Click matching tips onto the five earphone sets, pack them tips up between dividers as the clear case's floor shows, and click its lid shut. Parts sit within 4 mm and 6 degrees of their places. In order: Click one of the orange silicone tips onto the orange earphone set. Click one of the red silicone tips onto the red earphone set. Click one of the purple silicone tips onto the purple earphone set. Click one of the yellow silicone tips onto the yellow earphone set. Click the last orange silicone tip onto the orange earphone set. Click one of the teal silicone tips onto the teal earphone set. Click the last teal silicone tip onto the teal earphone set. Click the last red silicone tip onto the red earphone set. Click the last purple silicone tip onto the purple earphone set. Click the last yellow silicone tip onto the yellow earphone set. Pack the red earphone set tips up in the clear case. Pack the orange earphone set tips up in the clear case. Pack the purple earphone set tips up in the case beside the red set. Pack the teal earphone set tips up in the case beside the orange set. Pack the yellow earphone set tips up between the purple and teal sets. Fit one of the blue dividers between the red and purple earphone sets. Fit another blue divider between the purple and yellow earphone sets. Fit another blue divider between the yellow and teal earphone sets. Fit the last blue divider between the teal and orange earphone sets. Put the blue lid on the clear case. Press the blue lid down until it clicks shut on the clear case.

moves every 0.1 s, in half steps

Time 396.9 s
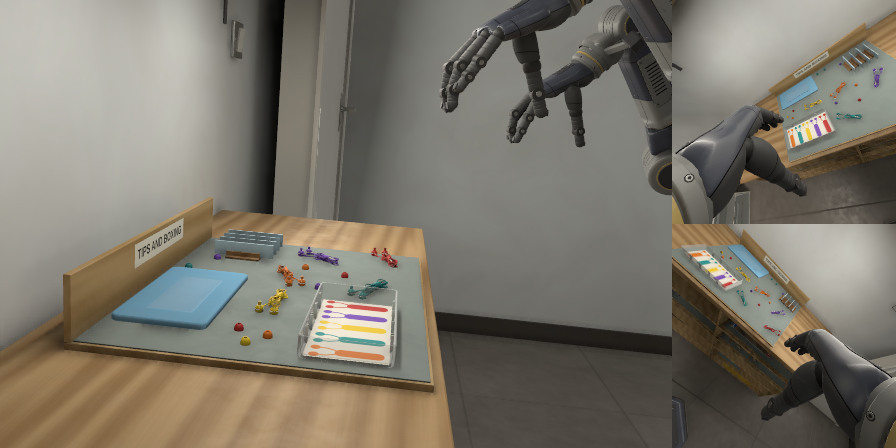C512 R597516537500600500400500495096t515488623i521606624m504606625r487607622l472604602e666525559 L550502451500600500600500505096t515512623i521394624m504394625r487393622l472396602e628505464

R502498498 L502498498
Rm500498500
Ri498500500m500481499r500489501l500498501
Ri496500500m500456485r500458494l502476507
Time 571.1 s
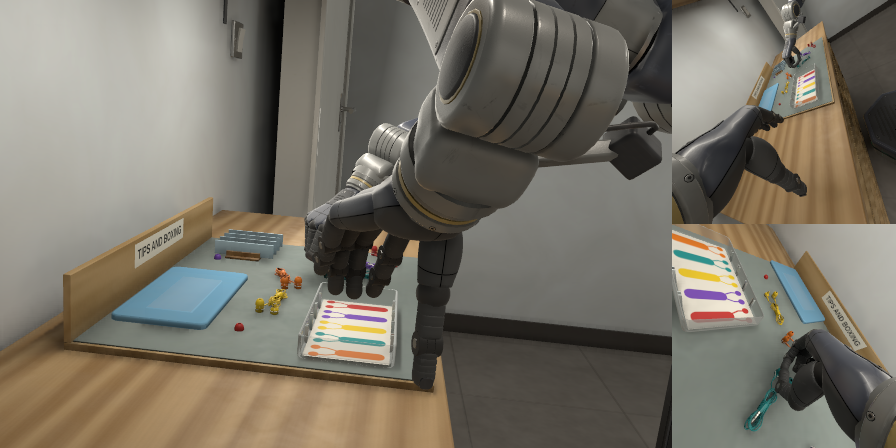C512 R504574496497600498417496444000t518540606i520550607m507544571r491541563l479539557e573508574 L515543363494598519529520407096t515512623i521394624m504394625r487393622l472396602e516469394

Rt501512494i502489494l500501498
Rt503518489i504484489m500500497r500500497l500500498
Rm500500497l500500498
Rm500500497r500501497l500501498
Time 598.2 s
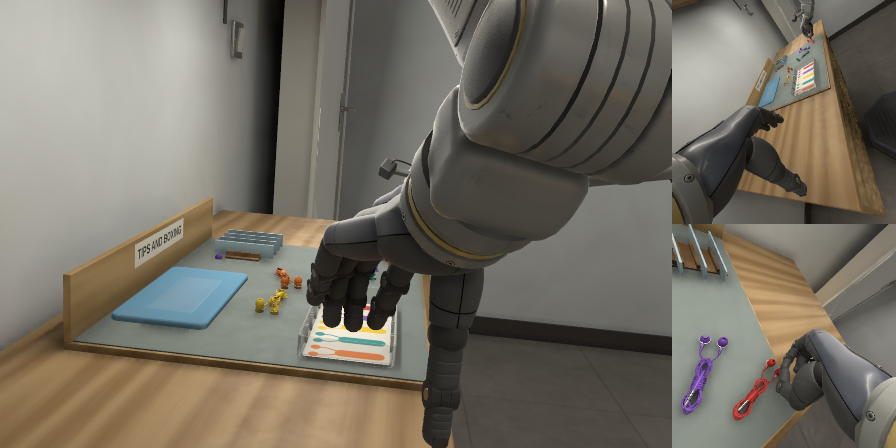C512 R530574546498600502446497584000t517540605i520550606m507544567r490540560l479539554e600482561 L514544345494598519530520407096t515512623i521394624m504394625r487393622l472396602e515469376

R502494500t501500500i499503499m499500504r500500502l500500503
R502490500t500492501i498512501m500500506r500501505
R504488499t500490503i498513502m500500506e495484497
Rt500491502m500500502r500501503l500500502e493488497
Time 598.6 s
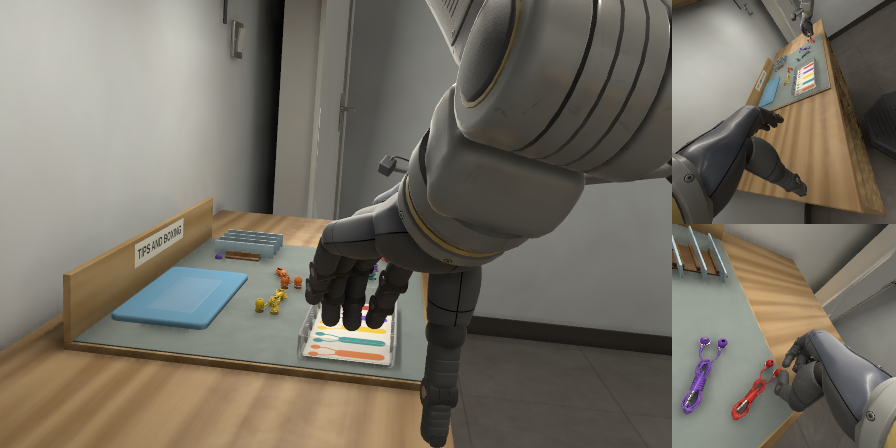C512 R530573546498600502446497584002t517535606i518560607m506544573r490540564l478539557e600480561 L514543345494598519530520407096t515512623i521394624m504394625r487393622l472396602e515469376

Rt500496500m500500502r500500502
Rm500500501r500500502l500500502
hold
R500498500l501500501
R502488500
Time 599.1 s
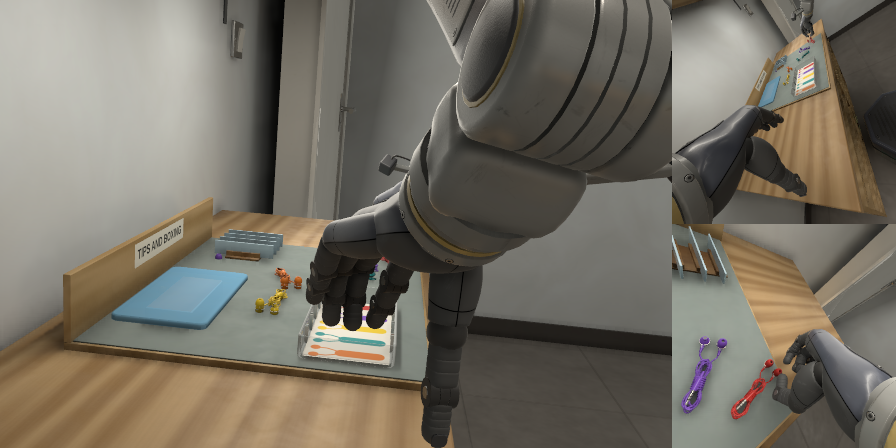C512 R530572546498600502446497584008t517531606i518563608m506543574r490541566l478539559e600480561 L514543345494598519530520407096t515512623i521394624m504394625r487393622l472396602e515469376

R502480498
R502478498
R502484500
R502490502
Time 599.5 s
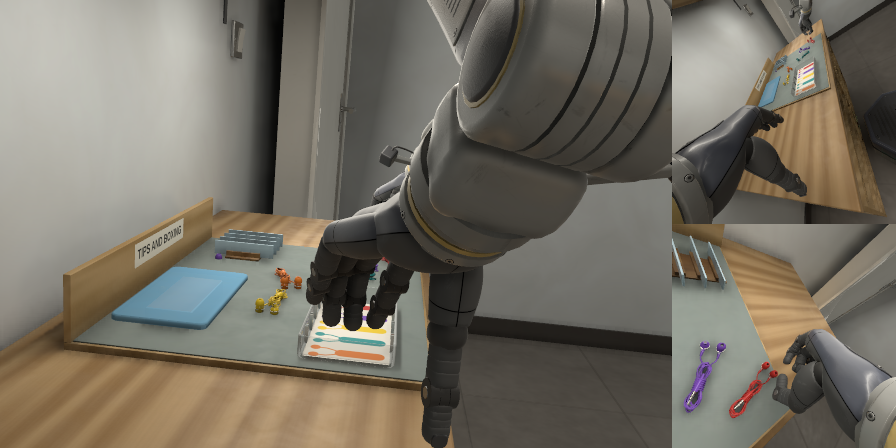C512 R530568546498600502446497584008t517531606i518563608m506543574r490541566l479539560e601477560 L514543345494598519530520407096t515512623i521394624m504394625r487393622l472396602e515469376

R502496500
hold
hold
Rt504502501i499503502m500500501
Rt524513502i498519509m499499515r500499504l500500501
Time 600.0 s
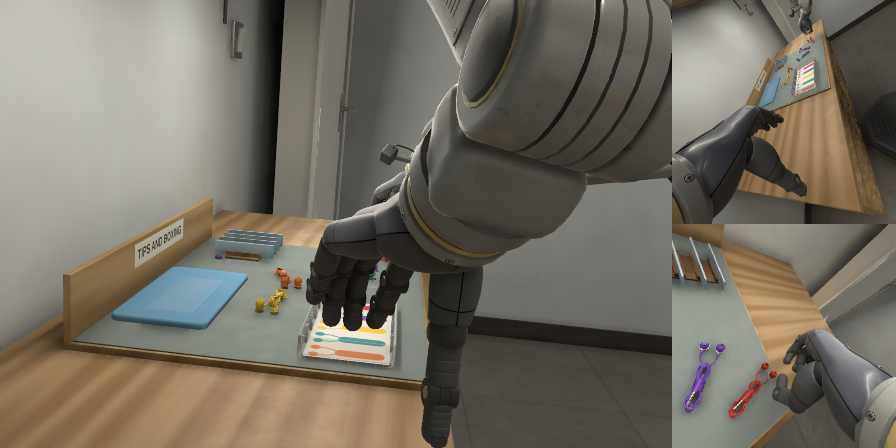C512 R530568546498600502446497584008t518531606i518564609m506543575r490541566l479539560e601476560 L514543345494598519530520407096t515512623i521394624m504394625r487393622l472396602e515469376

Rt542531495i500546509m497529545r498509534l499500516
Rt543547482i504568491m497582544r494551554l492520540
Rt523554470i509557482m499602514r493595532l483562537
Rt499546470i509533481m501577486r494589502l480578512
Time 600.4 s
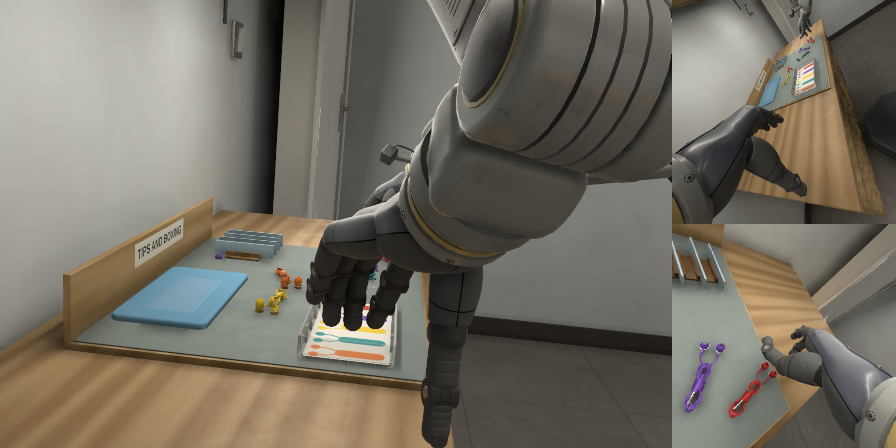C512 R530568546498600502446497584033t568575593i521631608m503615625r484587622l472559600e601476560 L514543345494598519530520407096t515512623i521394624m504394625r487393622l472396602e515469376

Rt487529480i506510491r499552482l484560488
Rt489512493i503501499m501507495r500515489l494526485
Rt495498504i502492508m500475514r501494504l498505495
Rt494489513i502485513m500420512r503446517l504478513
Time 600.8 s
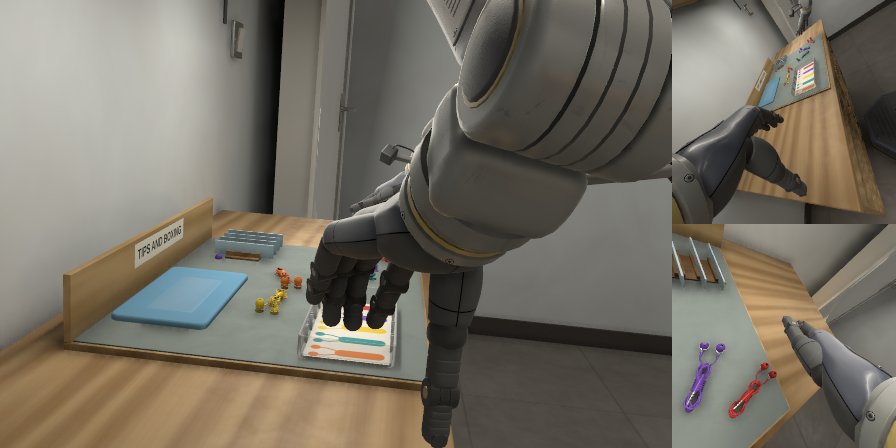C512 R530568546498600502446497584023t557603576i527640601m505642612r483637605l457619589e601476560 L514543345494598519530520407096t515512623i521394624m504394625r487393622l472396602e515469376

Rt487482517i502473519m501397472r506406490l515435508
Rt480481514i502481513m501424445r506413451l520422474
Rt482488508i501487507m501470449r504453443l514445453
Rt488494502i500492503r501491465l508482461
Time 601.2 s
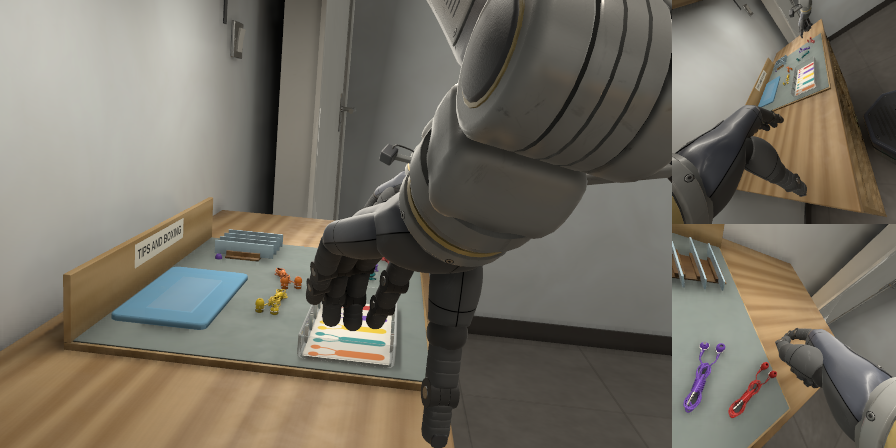C512 R530568546498600502446497584000t537583594i529615620m505539574r490536573l476537573e601476560 L514543345494598519530520407096t515512623i521394624m504394625r487393622l472396602e515469376

Rt496496501i499495502m500500493
Rt499498499m500501495r500501494l501501495
R500490498t500497500r500501496l500501496
R495472495r500501497l500501498
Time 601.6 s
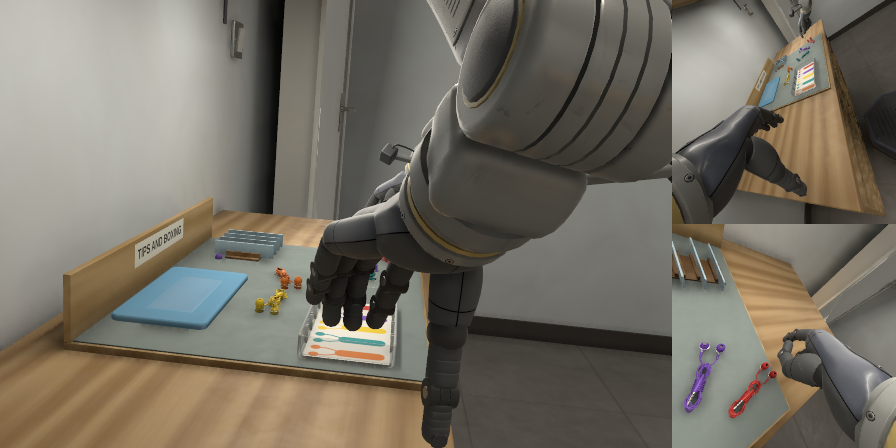C512 R530567545498600502446497584000t532579594i529610621m506540565r490537560l478537556e601476560 L514543345494598519530520407096t515512623i521394624m504394625r487393622l472396602e515469376

R474464483498498498500l500500499e485504499
R441474466495498497500e448520505
R417488451495496495500
R405496443495494495500
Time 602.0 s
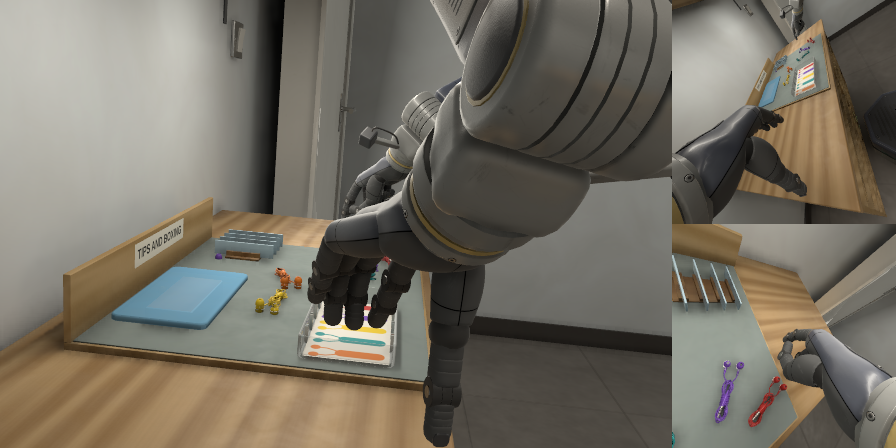C512 R519562539501600499444501583000t532578594i529610622m506540564r490538559l478537555e590478560 L514543345494598519530520407096t515512623i521394624m504394625r487393622l472396602e515469376

R401498442493496495500e389518482
R403498442493496495500e393516473
R405496441493496495500e398520463
R405498441493496495500e407524461
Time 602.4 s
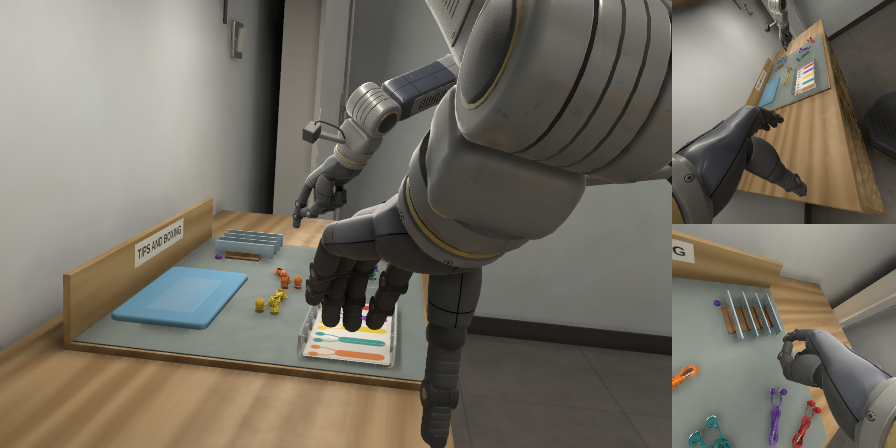C512 R497562526505600494442508581000t532578594i529610622m506540564r490538559l478537555e567482555 L514544345494598519530520407096t515512623i521394624m504394625r487393622l472396602e515469376

R405498443493494495500e412522454
R408500447493494495500e422520452
R420500452493496497500e434520453
R434504461496498499500e442518453
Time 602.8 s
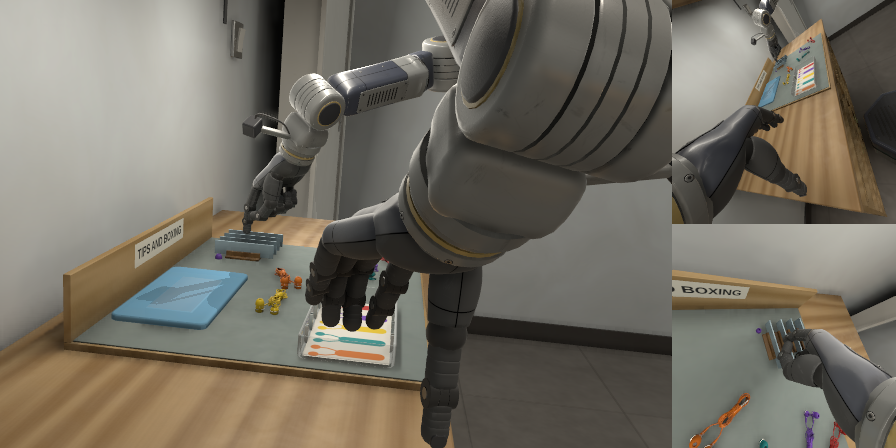C512 R477562513510599489439515578000t532578594i529610622m506540564r490538559l478537555e550486544 L514544345494598519530520407096t515512623i521394624m504394625r487393622l472396602e515469376

R455510473498498500500
R479516486498498500500
R495516497
hold
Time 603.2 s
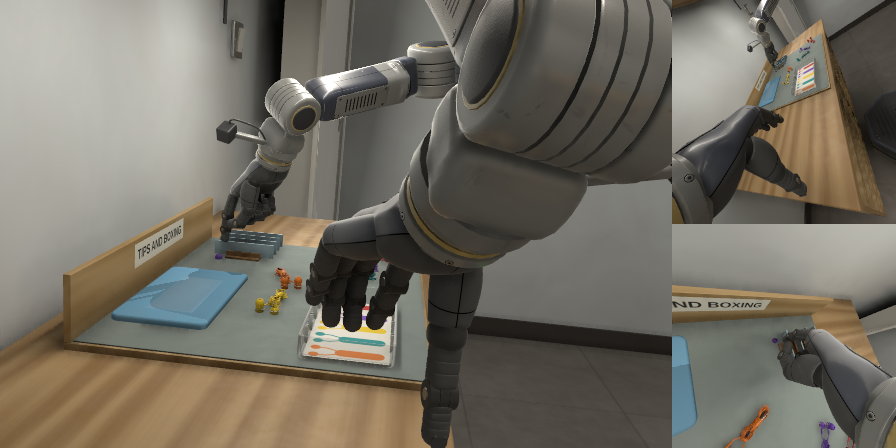C512 R470565510511599487439516577000t532578594i529610622m506540564r490538559l478537555e544490539 L514543345494598519530520407096t515512623i521394624m504394625r487393622l472396602e515469376

hold
hold
hold
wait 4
R499510496505500505500
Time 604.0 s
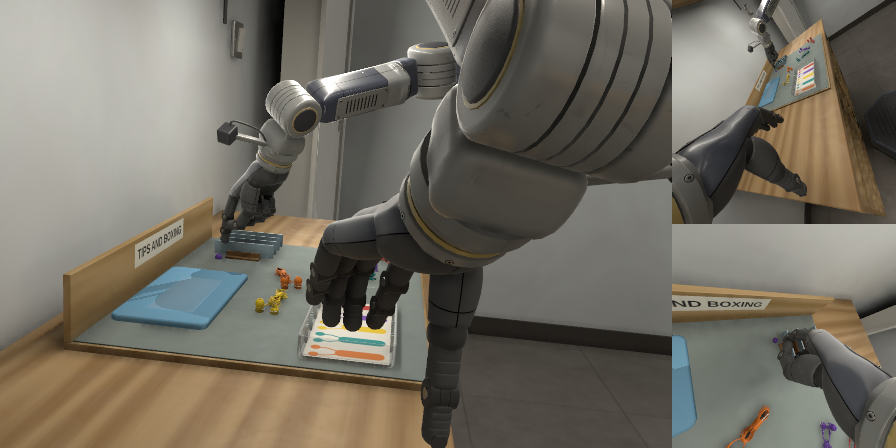C512 R470565510510599487439516577000t532578594i529610622m506540564r490538559l478537555e544490539 L514543345494598519530520407096t515512623i521394624m504394625r487393622l472396602e515469376

R496522493510500510500
R496528491512500510500
R496528493510502508500
R497520495
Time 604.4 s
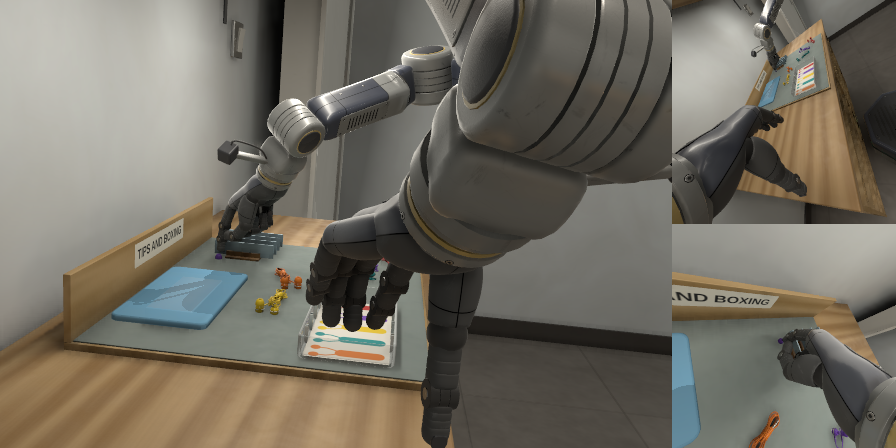C512 R469571508504600495438506578000t532578594i529610622m506540564r490538559l478537555e542493537 L514543345494598519530520407096t515512623i521394624m504394625r487393622l472396602e515469376

R495510497502500502500
R495504495
R494502491
R494500491
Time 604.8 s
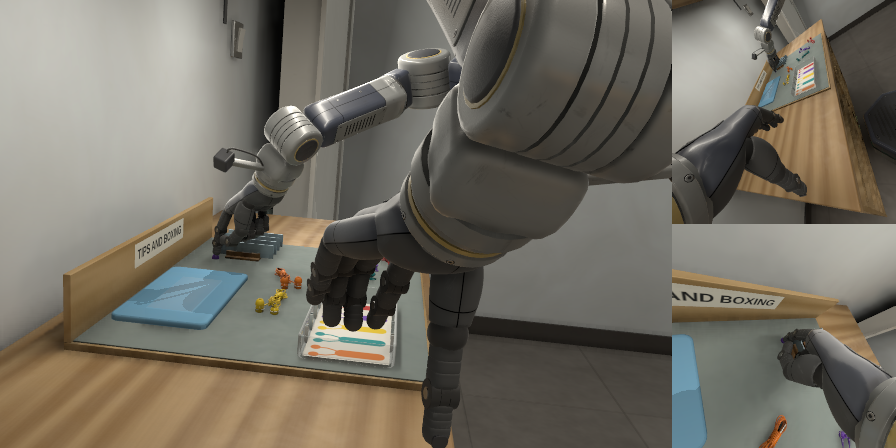C512 R467572507503600497438504578000t532578594i528611621m506540564r490538559l478537555e540494535 L514543345494598519530520407096t515512623i521394624m504394625r487393622l472396602e515469376

R495498495i501499500
R502486502i501498500e498490500
R510474506e508480508
R515472511e511480512
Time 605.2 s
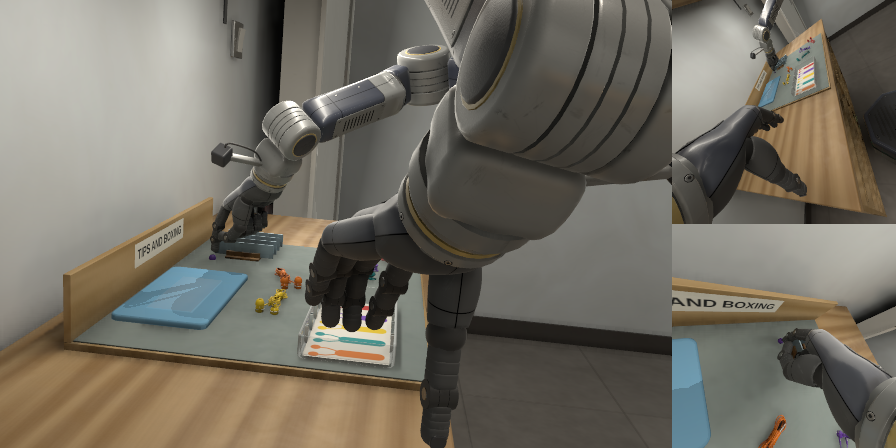C512 R467570507503600496438505578000t532578594i529609621m506540564r490538559l478537555e540492535 L514544345494598519530520407096t515512623i521394624m504394625r487393622l472396602e515469376

R517480511i500501500
R510488508
hold
hold
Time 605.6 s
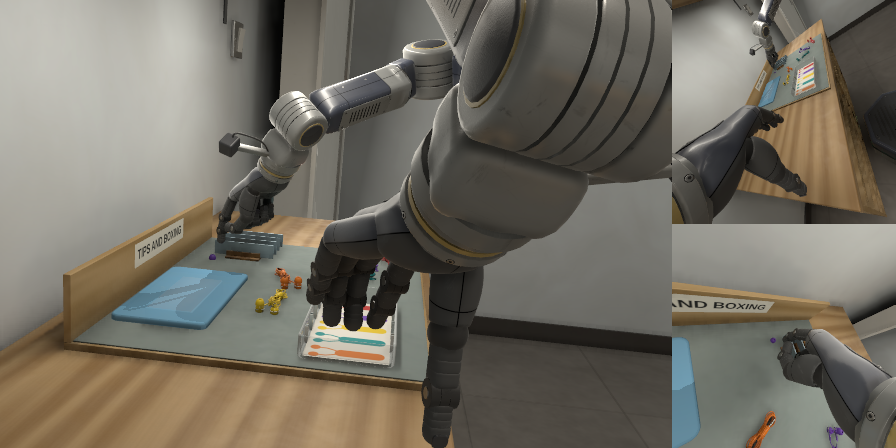C512 R469567508503600496438505578000t532578594i529610621m506540564r490538559l478537555e542490537 L514543345494598519530520407096t515512623i521394624m504394625r487393622l472396602e515469376

R502500500
hold
hold
hold
R502500502
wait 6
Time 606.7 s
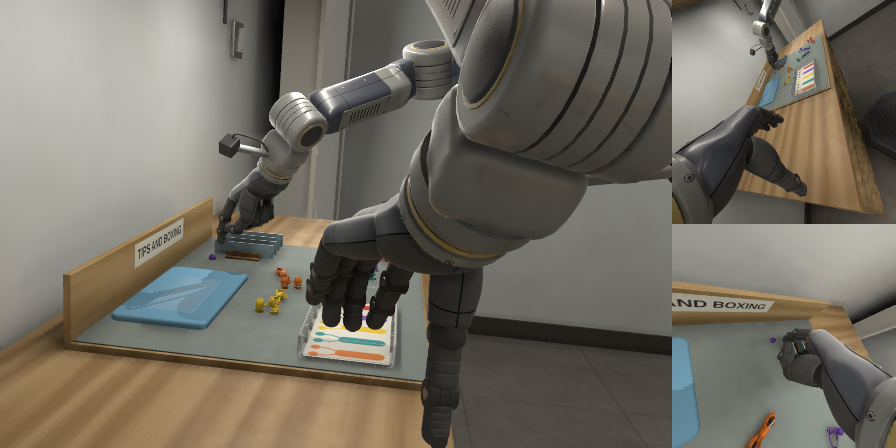C512 R469567508503600496438505578000t532578594i529610621m506540564r490538559l478537555e542490537 L514543345494598519530520407096t515512623i521394624m504394625r487393622l472396602e515469376

R491502504493500495500
R477506509488500492500
R478514511488500492500
R483518508490500492500
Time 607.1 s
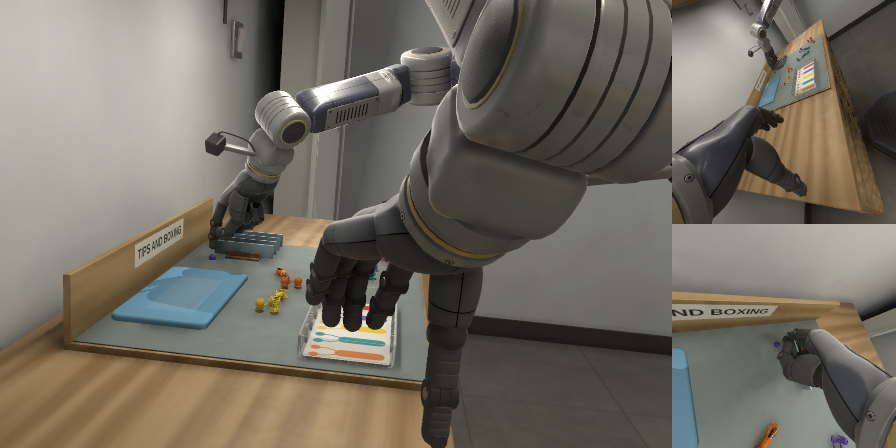C512 R465570510509599489439514578000t532578594i529610621m506540564r490538559l478537555e541493536 L514543345494598519530520407096t515512623i521394624m504394625r487393622l472396602e515469376

R494516499
R504510491
R511504485
R512500481
